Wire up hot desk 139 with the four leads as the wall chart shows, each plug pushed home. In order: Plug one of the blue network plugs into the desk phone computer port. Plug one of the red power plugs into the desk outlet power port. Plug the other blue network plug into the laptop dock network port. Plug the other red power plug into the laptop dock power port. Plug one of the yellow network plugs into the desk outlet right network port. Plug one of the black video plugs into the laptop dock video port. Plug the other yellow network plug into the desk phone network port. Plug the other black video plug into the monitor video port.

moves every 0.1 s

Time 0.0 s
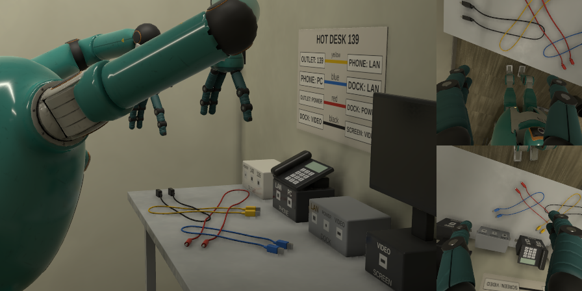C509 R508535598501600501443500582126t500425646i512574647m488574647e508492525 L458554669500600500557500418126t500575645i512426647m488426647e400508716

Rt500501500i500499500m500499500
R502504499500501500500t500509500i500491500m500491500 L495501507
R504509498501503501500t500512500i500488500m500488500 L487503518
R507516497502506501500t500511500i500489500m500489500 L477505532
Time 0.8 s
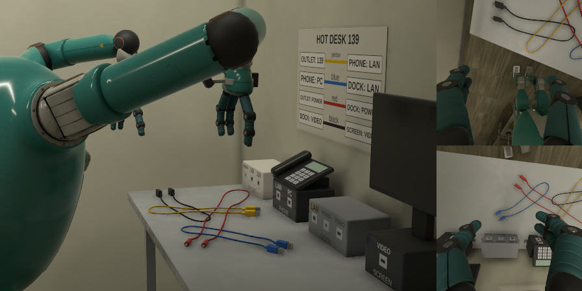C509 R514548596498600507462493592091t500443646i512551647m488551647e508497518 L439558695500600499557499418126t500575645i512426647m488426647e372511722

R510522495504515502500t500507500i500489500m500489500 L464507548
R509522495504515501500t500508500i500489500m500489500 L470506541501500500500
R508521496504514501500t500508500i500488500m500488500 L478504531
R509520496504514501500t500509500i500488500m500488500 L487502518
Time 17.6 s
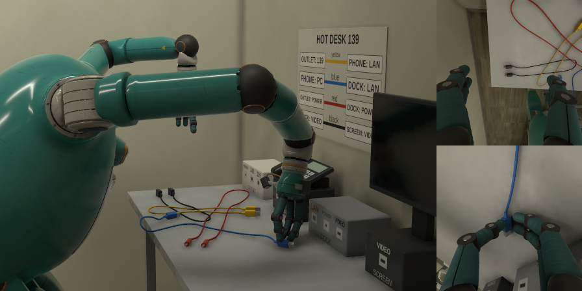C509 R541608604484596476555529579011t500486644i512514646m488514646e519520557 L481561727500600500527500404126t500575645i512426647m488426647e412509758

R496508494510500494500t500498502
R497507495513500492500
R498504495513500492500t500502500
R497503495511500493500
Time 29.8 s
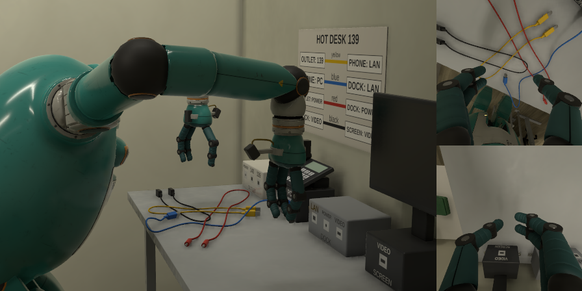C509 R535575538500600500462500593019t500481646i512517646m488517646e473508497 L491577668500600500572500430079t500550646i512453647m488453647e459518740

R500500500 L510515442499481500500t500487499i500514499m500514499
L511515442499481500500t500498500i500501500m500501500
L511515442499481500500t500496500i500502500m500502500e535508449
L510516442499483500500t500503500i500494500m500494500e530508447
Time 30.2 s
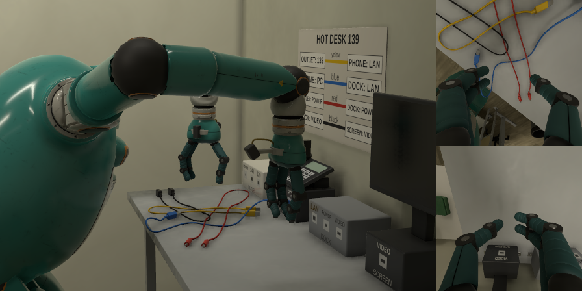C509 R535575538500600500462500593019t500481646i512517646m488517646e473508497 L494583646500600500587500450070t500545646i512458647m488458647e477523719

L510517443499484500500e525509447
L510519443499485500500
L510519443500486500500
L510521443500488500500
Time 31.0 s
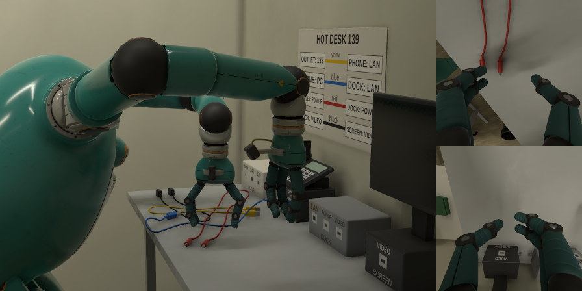C509 R535575538500600500462500593019t500481646i512517646m488517646e473508497 L501600601500600501598500479075t500547646i512455647m488455647e487533676

L501502496499500500500
hold
hold
L501508504
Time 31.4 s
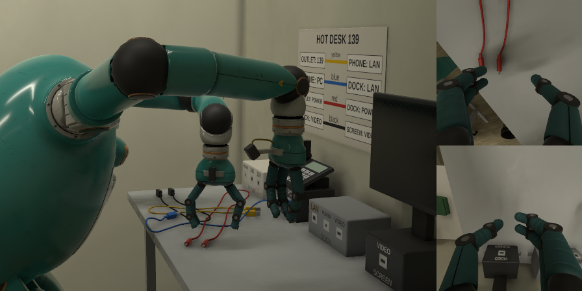C509 R535575538500600500462500593019t500481646i512517646m488517646e473508497 L501600601500600500598500480075t500547646i512455647m488455647e487533675

L502517508
L503521509500501500500
L502521507
L501517503
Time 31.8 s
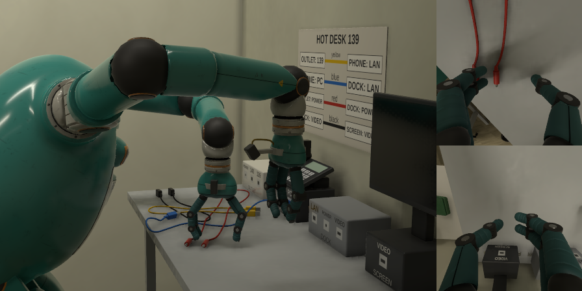C509 R535575538500600500462500593019t500481646i512517646m488517646e473508497 L502609604500600500598500479075t500547646i512455647m488455647e487538678

L499513501
L494507501
L488502502
L483501504
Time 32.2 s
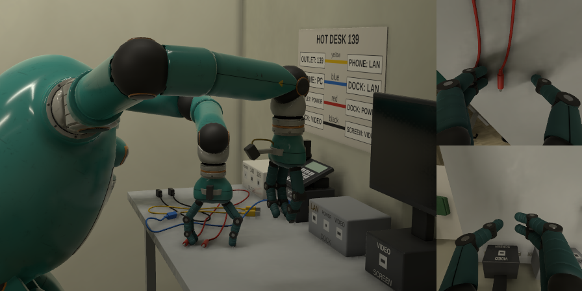C509 R535575538500600500462500593019t500481646i512517646m488517646e473508497 L500611605500600500598500478075t500547646i512455646m488455647e487539678

L481501504
L488501503
hold
L502500500
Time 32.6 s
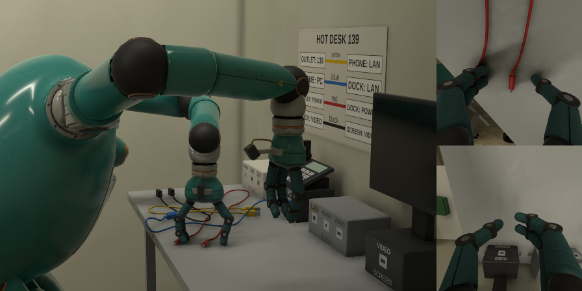C509 R535575538500600500462500593019t500481646i512517646m488517646e473508497 L495611606500600500598500479075t500547646i512455646m488455647e487539680

L505499499t500497497i500505494m500504496
Lt500491492i500512486m500512486
Lt500488487i500513486m500513485
Lt500488487i500511490m500511489
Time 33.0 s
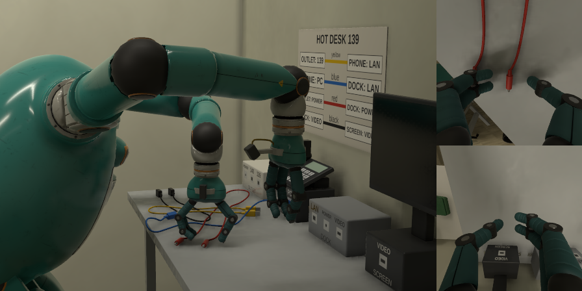C509 R535575538500600500462500593019t500481646i512517646m488517646e473508497 L496611606500600500598500479051t500536636i512468633m488468633e487539680

Lt500492491i500510496m500510495
Lt500495496i500509499m500510499
Lt500497498i500506499m500506499
Lt500496500i500505500m500505500
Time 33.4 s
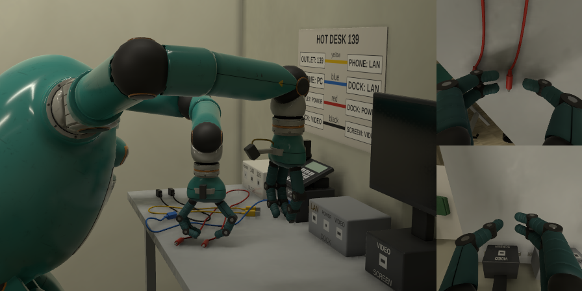C509 R535575538500600500462500593019t500481646i512517646m488517646e473508497 L496611606500600500598500479034t500529629i512477631m488477631e487539680

Lt500494500i500504500m500504500
Lt500494500i500503500
hold
Lt500496500
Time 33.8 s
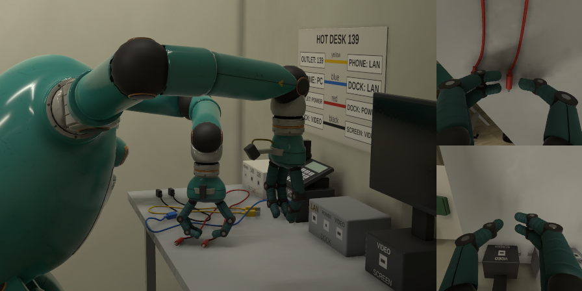C509 R535575538500600500462500593019t500481646i512517646m488517646e473508497 L496611606500600500598500479024t500522629i512481631m488481631e487539680

Lt500499499i500503499m500502499
Lt500495497i500506497m500506497
L500501500t500499499i500501499m500501499
L500507500t500500501i500498501m500498501
L500514500t500501502
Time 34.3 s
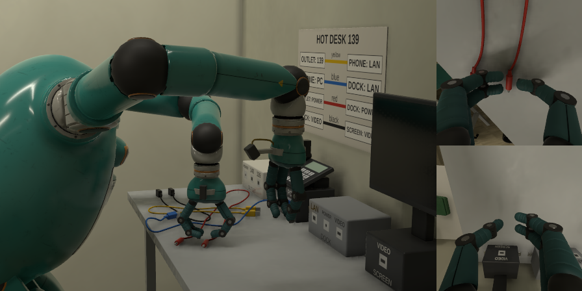C509 R535575538500600500462500593019t500481646i512517646m488517646e473508497 L496612606500600500598500479019t500520628i512483629m488483629e487540680

L500513500
L500508500
L500504500
hold
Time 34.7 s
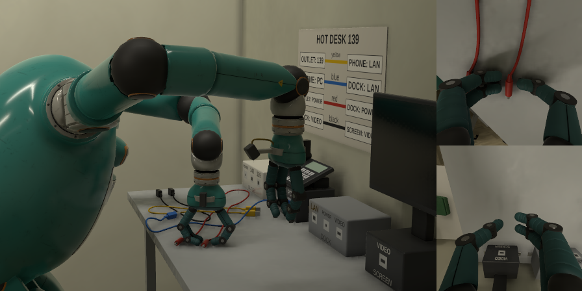C509 R535575538500600500462500593019t500481646i512517646m488517646e473508497 L496615606500600500598500479022t500520629i512481630m488481630e487542680

Lt500495500i500504500m500504500
Lt500494500m500505500
Li500504501
Lt500497501i500504501m500504501
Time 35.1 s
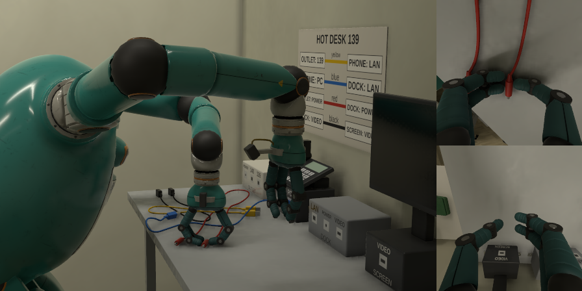C509 R535575538500600500462500593019t500481646i512517646m488517646e473508497 L496616606500600500598500478012t500514629i512485630m488485630e487542680

Lt500498501i500504501m500504501
Lt500498501i500504501m500504501
Lt500500501i500504500m500502500
Lt500502500i500505500m500499500
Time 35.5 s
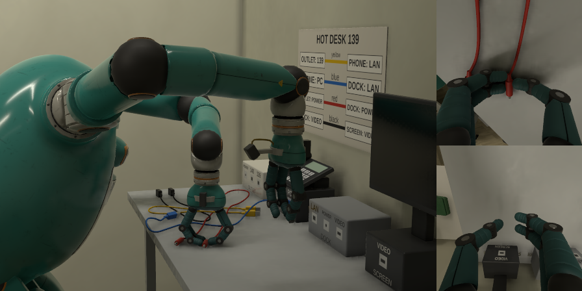C509 R535575538500600500462500593019t500481646i512517646m488517646e473508497 L496615606500600500598500478007t500513629i512489630m488488631e487542680

Lt500499499i500501499m500502499
Lt500494496i500504497m500506497
Lt500489494i500507496m500510495
Lt500488493i500508495m500510495
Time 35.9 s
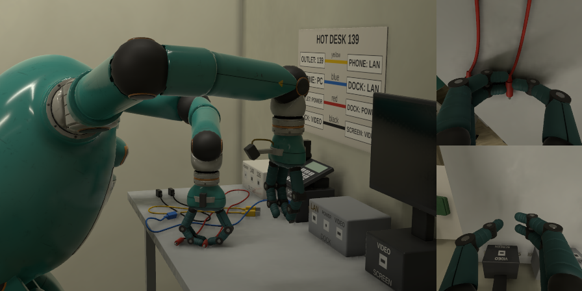C509 R535575538500600500462500593019t500481646i512517646m488517646e473508497 L496616606500600500598500478005t500512628i512491629m488490629e487542680

L501501500t500489494i500508496
L501497500
L500491500
L500482500i500509496m500510495
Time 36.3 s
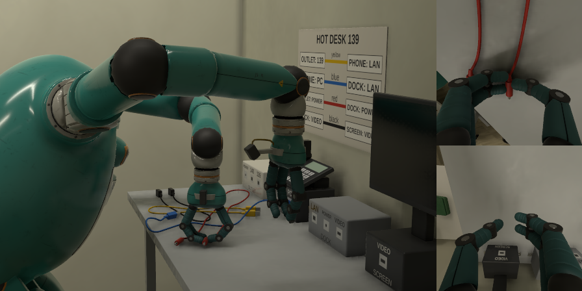C509 R535575538500600500462500593019t500481646i512517646m488517646e473508497 L496613606500600500598500478004t500511628i512491629m488489630e487541680

L500475500
L500475500
L500479500
L500488500
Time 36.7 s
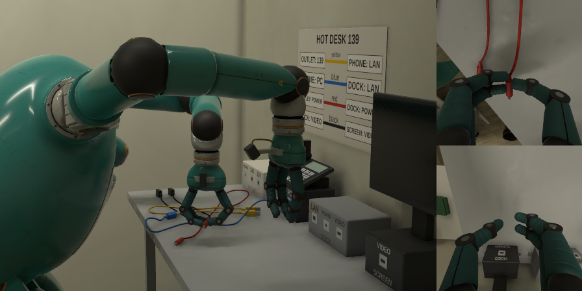C509 R535575538500600500462500593019t500481646i512517646m488517646e473508497 L496604606500600500598500479004t500512628i512491630m488490630e487536680

hold
hold
hold
L500495512500497500500
L500488526500494500500
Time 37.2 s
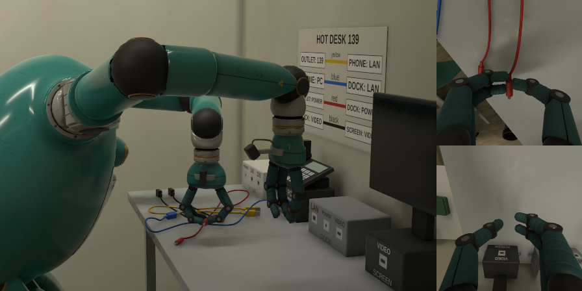C509 R535575538500600500462500593019t500481646i512517646m488517646e473508497 L496602608500600500598500480004t500512628i512491630m488490630e487534682

L501482540500490500500
L501478550500486500500
L500476555501482500500
L498476556501480500500e483480552
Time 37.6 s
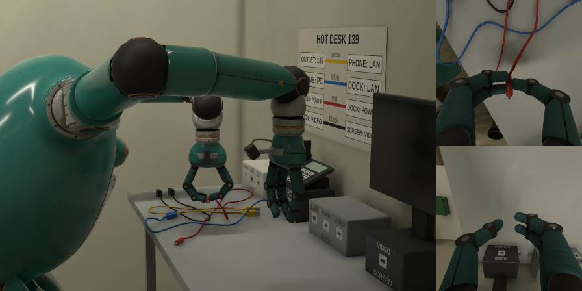C509 R535575538500600500462500593019t500481646i512517646m488517646e473508497 L497593628501600500600499501004t500512628i512491630m488490630e484529703

L497476556501478500500
L495477556501477501500
L493479556501475501500
L492479556501474501500
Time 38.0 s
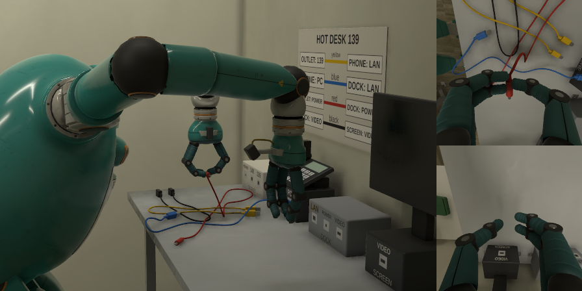C509 R535575538500600500462500593019t500481646i512517646m488517646e473508497 L495584649501600500595499530004t500512628i512491630m488490630e473521725

L491479556501474501500
L489480556501473501500e457483541
L487481556501472500500e453483537
L486482556501473500500e451486533
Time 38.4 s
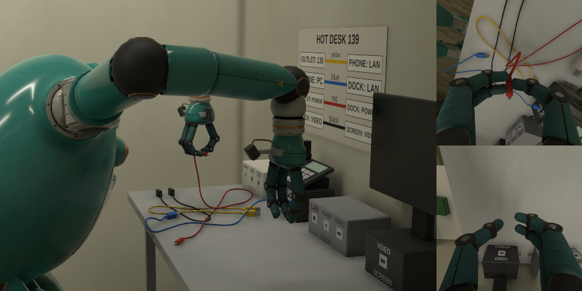C509 R535575538500600500462500593019t500481646i512517646m488517646e473508497 L491575674500600500575500566004t500512628i512491630m488490630e455515743

L485483556501473501500e448487528
L484485556501473501500
L484485555501474501500
L485486556500474501500
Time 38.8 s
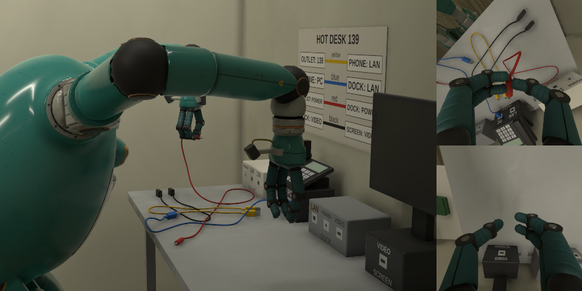C509 R535575538500600500462500593019t500481646i512517646m488517646e473508497 L484567702499600501538500593004t500512628i512491630m488490630e431510755

L486490557500475501500
L487494558501477501500
L490500558501479500500
L496507557501480500500
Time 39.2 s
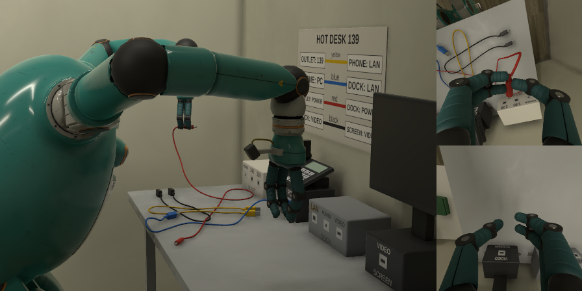C509 R535575538500600500462500593019t500481646i512517646m488517646e473508497 L480564724499600500507500600004t500512628i512491630m488490630e411508758

L507522548501481500500
L519536536500484500500
L528544520500490500500e526510501
L534548508501494500500e537514500
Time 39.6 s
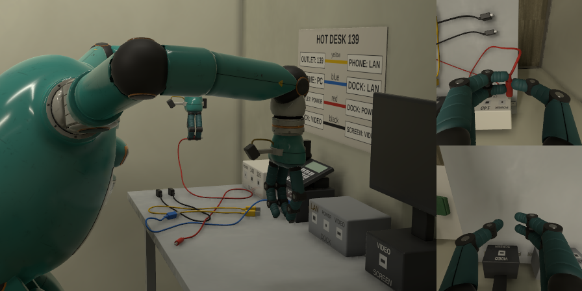C509 R535575538500600500462500593019t500481646i512517646m488517646e473508497 L486578744498600499480500598004t500512628i512491630m488490630e413512759

L539547499
L541547496
L545542499500500499500
L546536502
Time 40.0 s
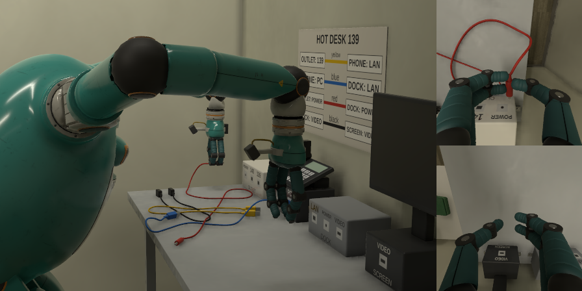C509 R535575538500600500462500593019t500481646i512517646m488517646e473508497 L500596744497600500477499597004t500512628i512491630m488490630e432521757

L536524503
L523512503500501499500
L511503502
hold
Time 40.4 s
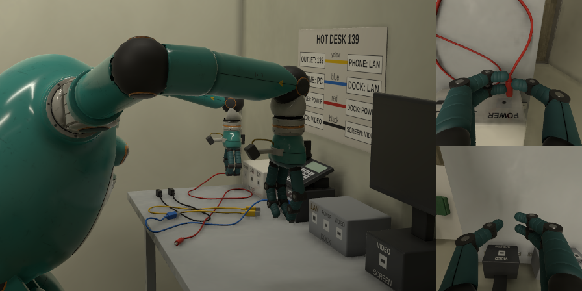C509 R535575538500600500462500593019t500481646i512517646m488517646e473508497 L514604745498600500478500597004t500512628i512491630m488490630e442527753

L501500499
hold
hold
hold
L503502497500500501500
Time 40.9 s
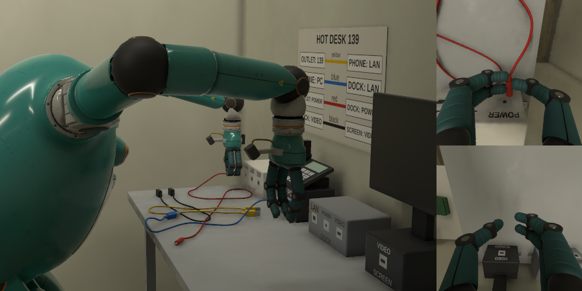C509 R535575538500600500462500593019t500481646i512517646m488517646e473508497 L514604745498600500478500598004t500512628i512491630m488490630e442527753

L505503495
L505503496500500501500
L504502498
L502502498
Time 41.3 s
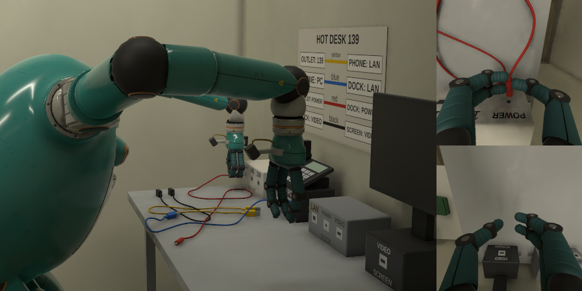C509 R535575538500600500462500593019t500481646i512517646m488517646e473508497 L516605744497600500478499598004t500512628i512491630m488490630e445528751

hold
hold
hold
L501499501500499501500t500484489i500513492m500515492
L503499502t500483488i500514491m500516491
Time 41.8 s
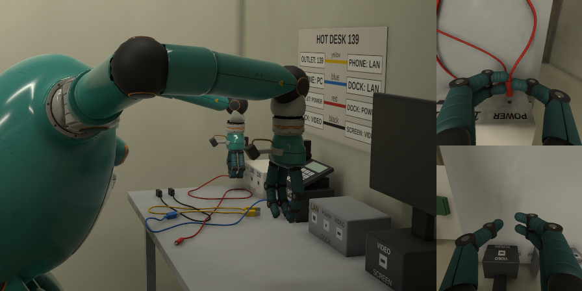C509 R535575538500600500462500593019t500481646i512517646m488517646e473508497 L516605744496600500477499597004t500511628i512491630m488490630e445529751

hold
L502500500t500482488
L503500501i500514492m500516491
L504500501
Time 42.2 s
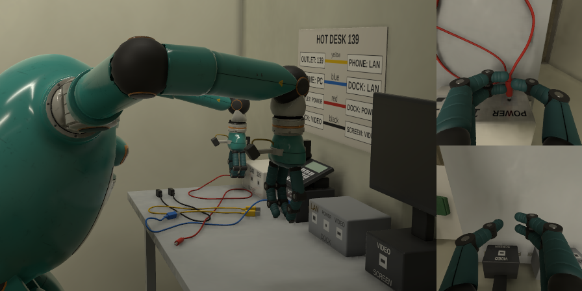C509 R535575538500600500462500593019t500481646i512517646m488517646e473508497 L517605744496600500477499597003t500511628i512492629m488490630e446529750

L504500501i500515491m500517490
L505500502
L507500502500501499500
L509500503500502499500
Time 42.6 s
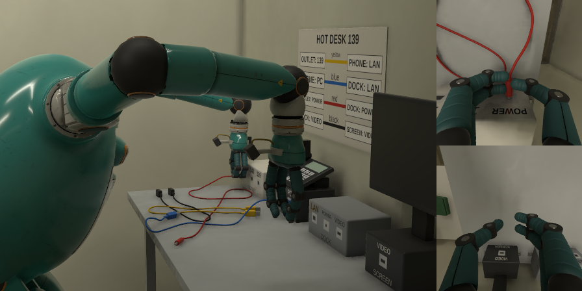C509 R535575538500600500462500593019t500481646i512517646m488517646e473508497 L518605744496600500478499597003t500511629i512492630m488490630e448530750

L512500504
L514499504
hold
hold
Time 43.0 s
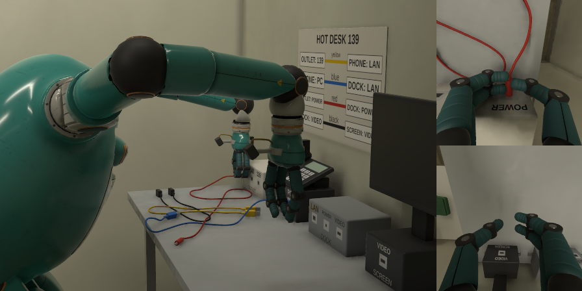C509 R535575538500600500462500593019t500481646i512517646m488517646e473508497 L520605745496600500479499598003t500511629i512492630m488490630e449530749

L506500502
L503500501
L502500500
hold
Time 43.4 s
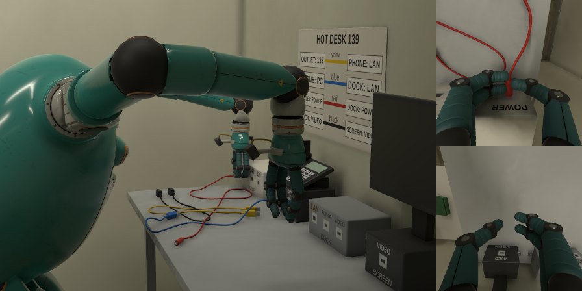C509 R535575538500600500462500593019t500481646i512517646m488517646e473508497 L520605745496600500479499598003t500511629i512492630m488490630e449530749

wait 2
L502500500t500488491i500510494m500512493
L501500500t500499497i500499498m500501497
L500500500t500507501i500492501m500494500
L500499500t500508501i500490501m500493500
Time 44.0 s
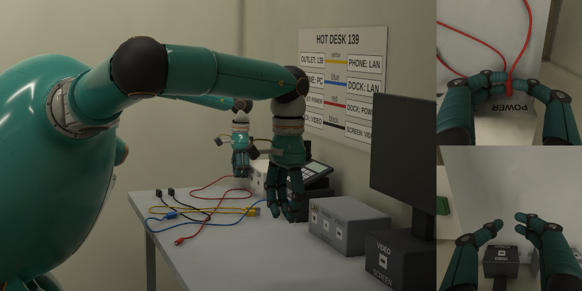C509 R535575538500600500462500593019t500481646i512517646m488517646e473508497 L520605745497600500479499598010t500514628i512488630m488487630e448530749

L499497500t500507502i500491502m500493501
L496492499t500503501i500496501m500496501
L492484497m500499500
L482471495
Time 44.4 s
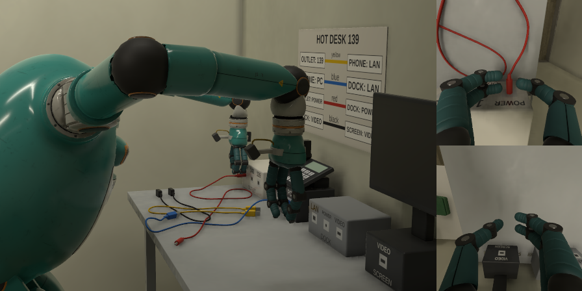C509 R535575538500600500462500593019t500481646i512517646m488517646e473508497 L517600744497600500479499598020t500519630i512482631m488482631e446528751

L472462492i500501500
L464461490500500500500
L460465489500500499500
L457469488500500499500
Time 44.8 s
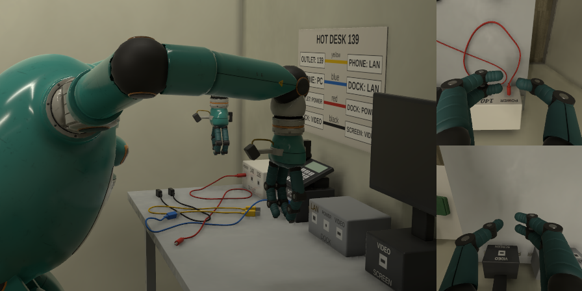C509 R535575538500600500462500593019t500481646i512517646m488517646e473508497 L501584740499600501479499598019t500519630i512483631m488482631e431518756

L457472488500500499500
L465478490
L476484493
L489492497
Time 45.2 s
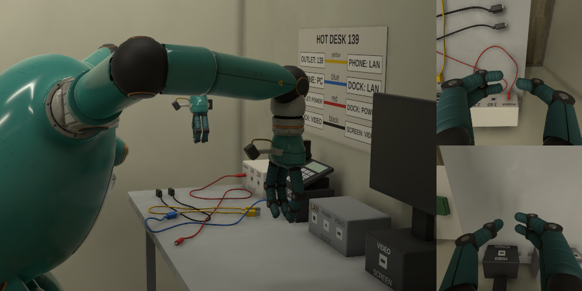C509 R535575538500600500462500593019t500481646i512517646m488517646e473508497 L488575736500600500479500598019t500519630i512483631m488482631e417512758

L497498499
hold
hold
B495500500
B484500500
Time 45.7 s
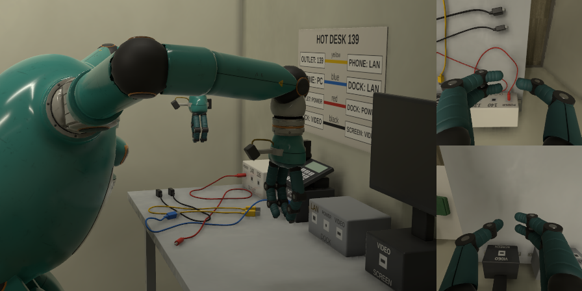C509 R535575538500600500462500593019t500481646i512517646m488517646e473508497 L488575736499600500479500598019t500519630i512483631m488482631e416512758

B471501500
L496498499500500499500 B466501500
B474500500
hold
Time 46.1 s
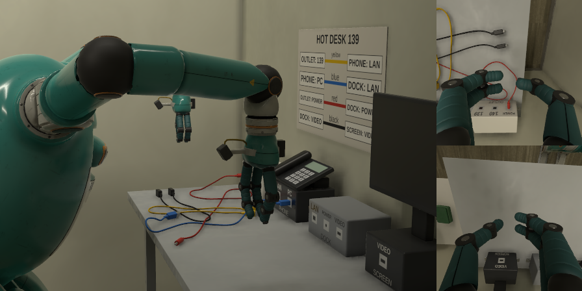C509 R523575535501600500462500593019t500481646i512517646m488517646e461507494 L476575733500600500479500598019t500519630i512483631m488482631e404512755

hold
hold
hold
hold
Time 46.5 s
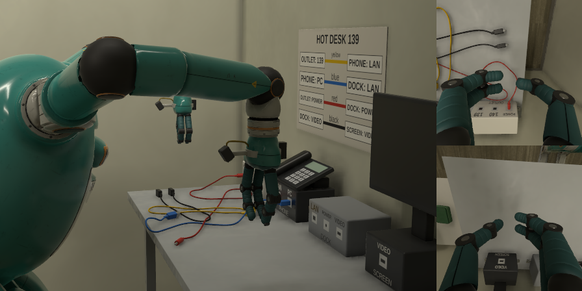C509 R523575535500600500462500593019t500481646i512517646m488517646e461508494 L476575733499600500479500598019t500519630i512483631m488482631e404512755

hold
hold
hold
hold
